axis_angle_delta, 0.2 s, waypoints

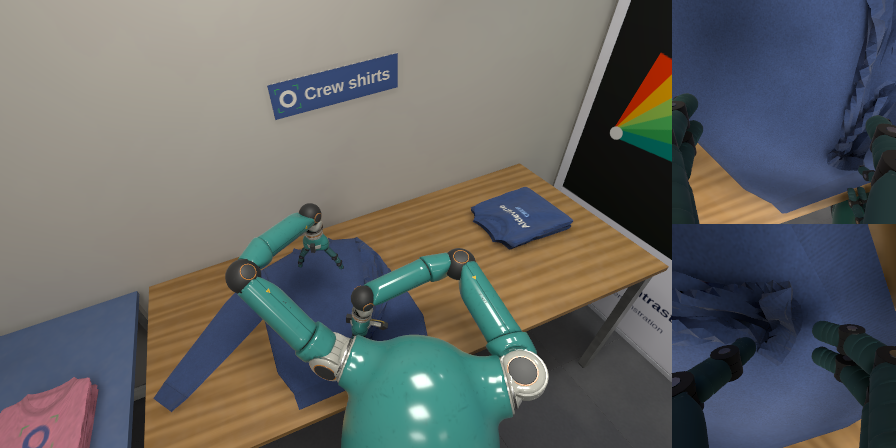R 225 208 77, -1 13 -99, -100 -4 0, 44, tips 0 -31 145, 12 30 146, -12 30 146. L 428 377 202, 0 0 -100, 0 -100 0, 126, tips 0 75 145, 12 -74 147, -12 -74 147. Base. Camera -392 12 1185, 70 24 -67, 23 -97 -11

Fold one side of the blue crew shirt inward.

right position: 0.8 -1.9 1.7; rotation: -0.20 0.02 -0.98 7.5; gripper: 4.4; thumb: 0.0 -0.1 0.0; index: 0.0 0.0 0.0; middle: 0.0 0.0 0.0
left position: 0.0 0.0 0.0
base: 0.0 0.0 0.0
